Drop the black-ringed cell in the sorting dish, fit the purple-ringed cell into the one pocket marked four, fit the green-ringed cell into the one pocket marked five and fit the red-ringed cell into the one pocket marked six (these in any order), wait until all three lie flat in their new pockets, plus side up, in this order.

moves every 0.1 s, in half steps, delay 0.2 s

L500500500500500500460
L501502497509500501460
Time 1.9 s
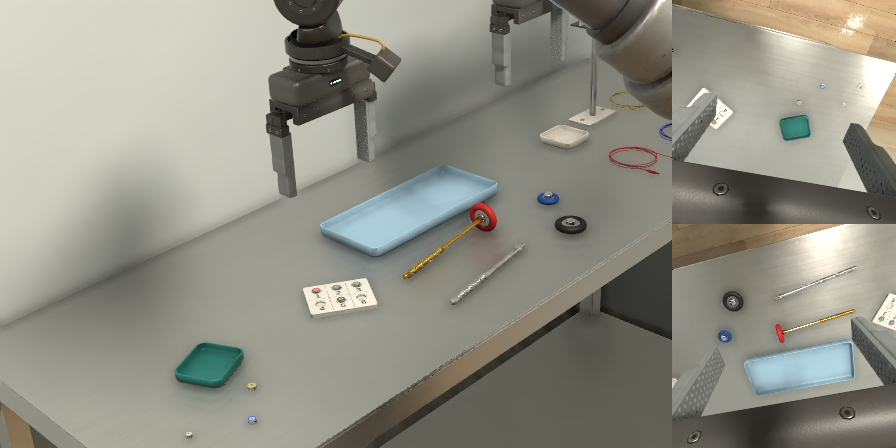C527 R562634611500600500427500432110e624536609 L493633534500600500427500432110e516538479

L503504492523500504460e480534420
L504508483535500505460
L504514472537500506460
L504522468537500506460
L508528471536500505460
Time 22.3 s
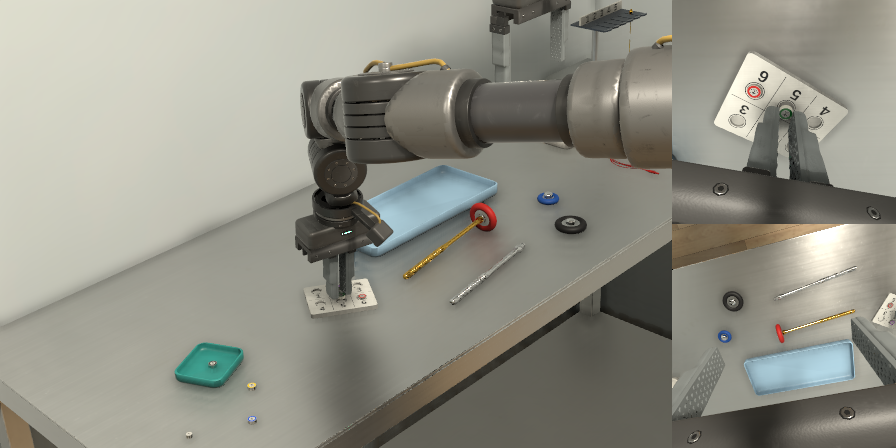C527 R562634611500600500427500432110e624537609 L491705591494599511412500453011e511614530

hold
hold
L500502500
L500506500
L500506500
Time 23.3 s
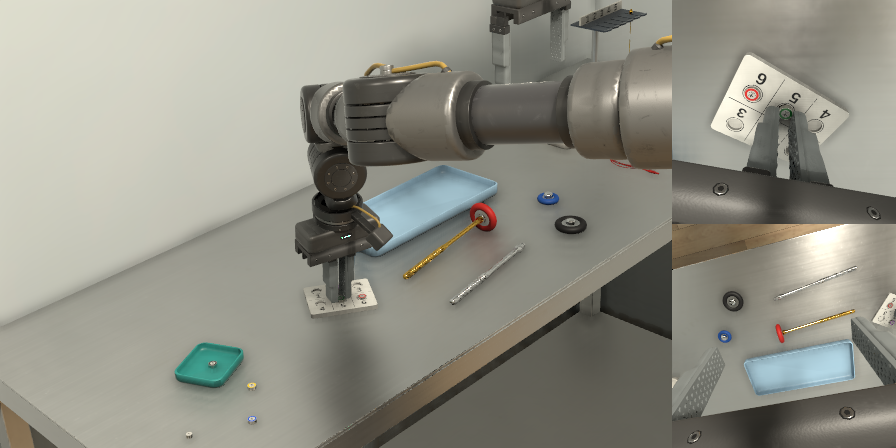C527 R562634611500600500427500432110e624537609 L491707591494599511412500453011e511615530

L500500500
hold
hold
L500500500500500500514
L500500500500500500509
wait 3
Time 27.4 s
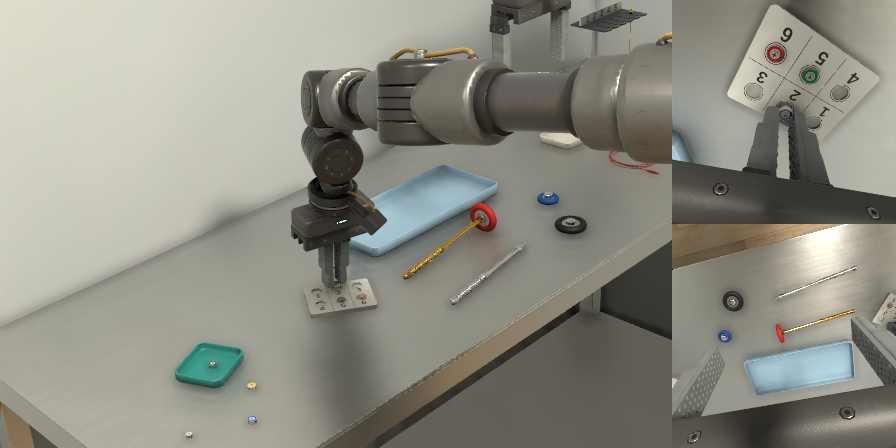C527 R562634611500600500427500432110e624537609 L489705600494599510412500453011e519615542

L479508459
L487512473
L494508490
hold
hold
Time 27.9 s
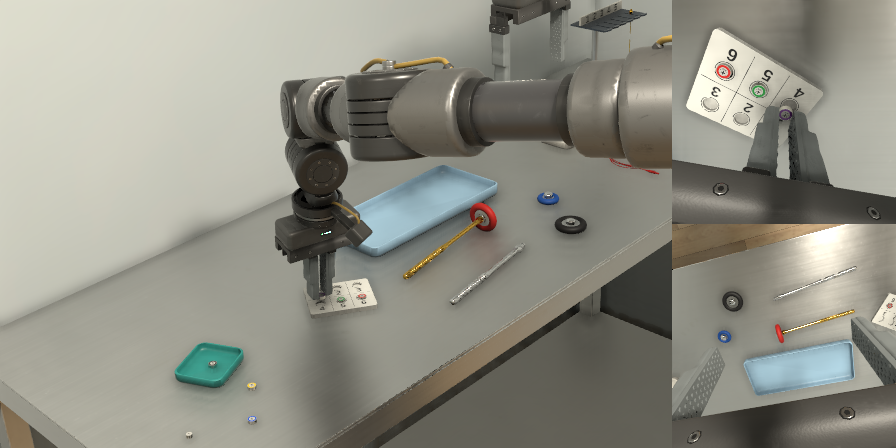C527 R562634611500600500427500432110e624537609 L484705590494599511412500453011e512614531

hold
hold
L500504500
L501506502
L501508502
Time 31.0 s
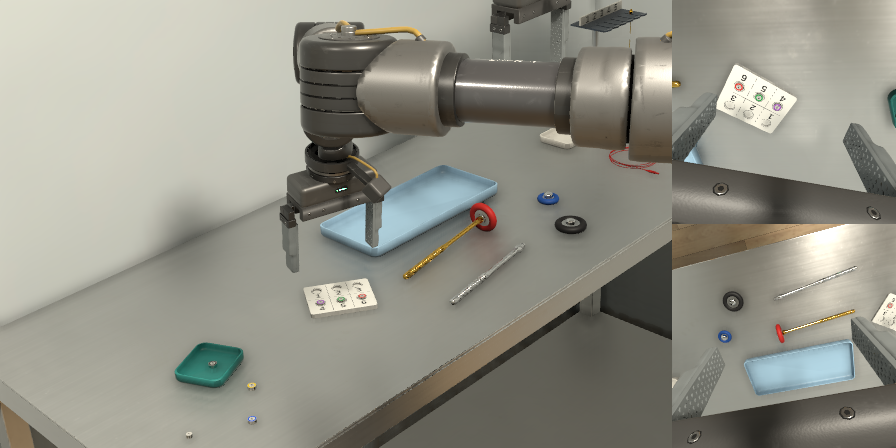C527 R562634611500600500427500432110e624536609 L490682577494599511412500453110e500597512

hold
hold
hold
hold
hold
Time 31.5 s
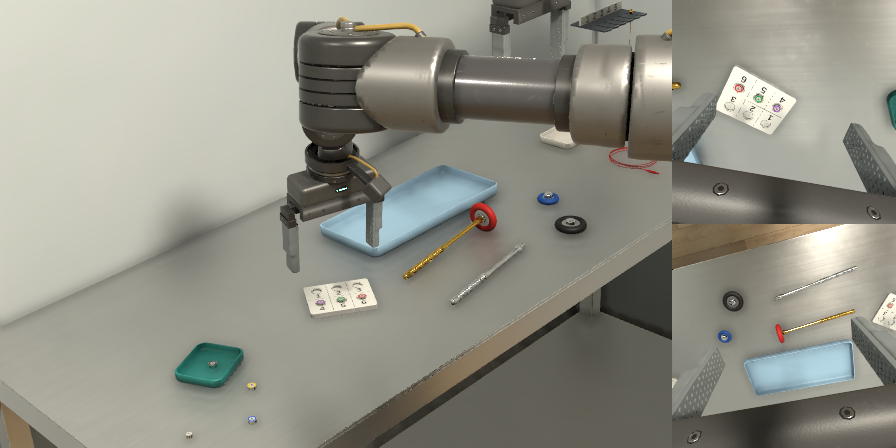C527 R562634611500600500427500432110e624536609 L490682577494599511412500453110e500597512

hold
hold
hold
hold
hold
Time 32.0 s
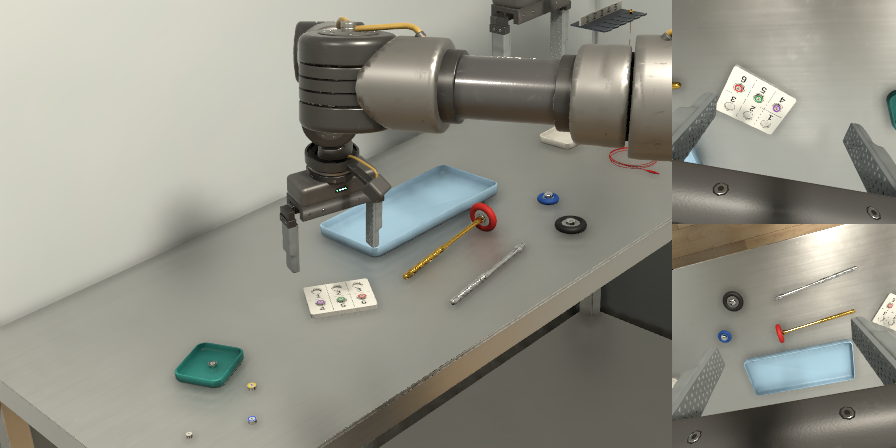C527 R562634611500600500427500432110e624536609 L490682577494599511412500453110e500597512

hold
hold
hold
hold
hold
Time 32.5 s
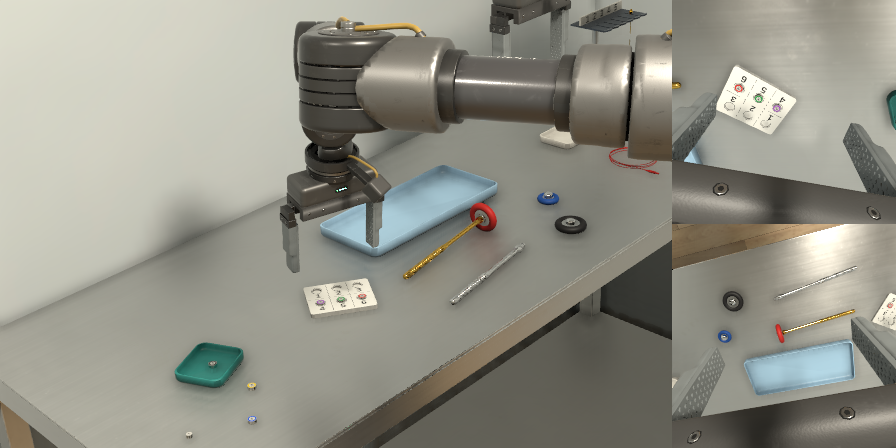C527 R562634611500600500427500432110e624536609 L490682577494599511412500453110e500597512

hold
hold
hold
hold
hold
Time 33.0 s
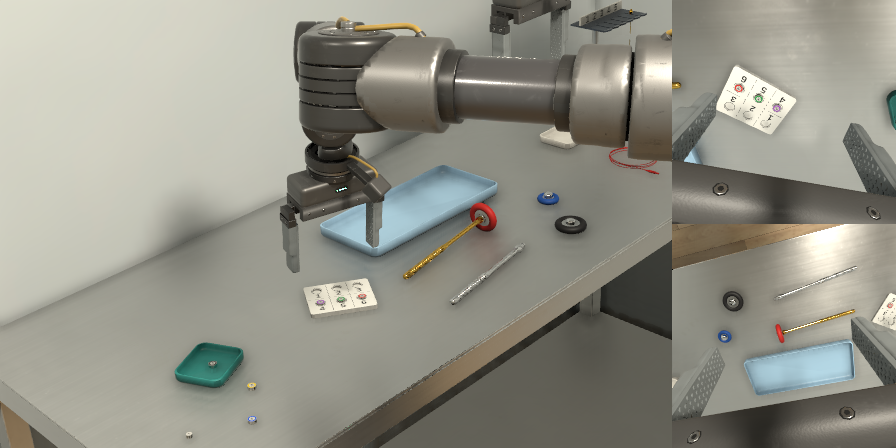C527 R562634611500600500427500432110e624536609 L490682577494599511412500453110e500597512

hold
hold
hold
hold
hold
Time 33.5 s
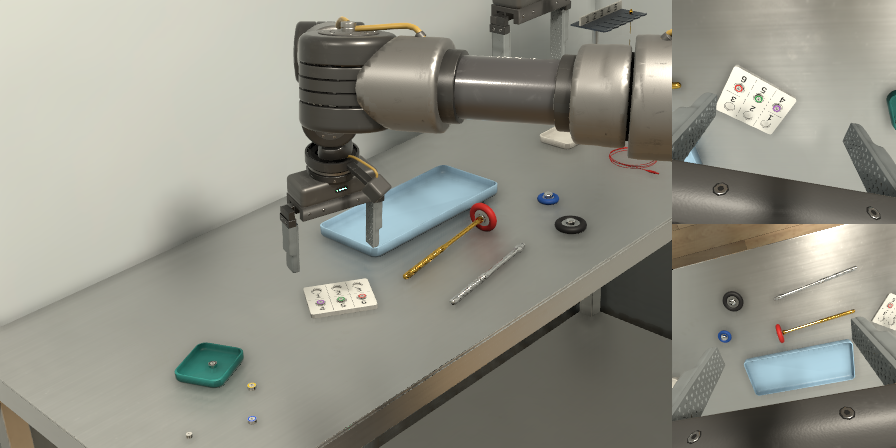C527 R562634611500600500427500432110e624536609 L490682577494599511412500453110e500597512

done
